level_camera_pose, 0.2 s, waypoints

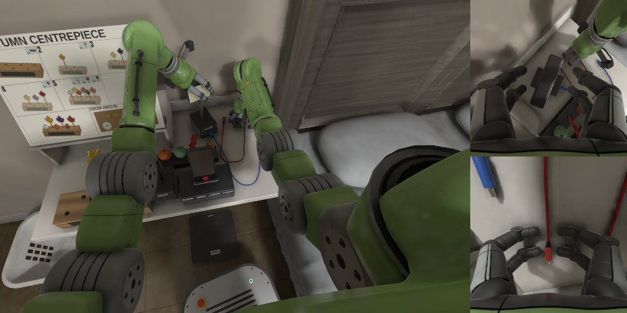R 41 672 608, 0 100 0, -100 0 6, 23, tips 19 -19 131, 18 20 130, -18 19 130, -18 -20 130. L -126 468 586, 32 85 42, 79 0 -61, 72, tips 19 45 147, 18 -42 147, -18 -47 147, -18 42 147. Base. Camera 670, 0 83 56, 100 0 0
R510668402500600500400500506023t500500500i500500500m500500500r500500500 L469617397532585542579500439072t500500500i500500500m500500500r500500500 B500500500

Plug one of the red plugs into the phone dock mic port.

R510668402500600501400500506015t500504500i500495500m500495500r500505500 L469617397533585542579499439079t500503500i500494500m500499500r500506500
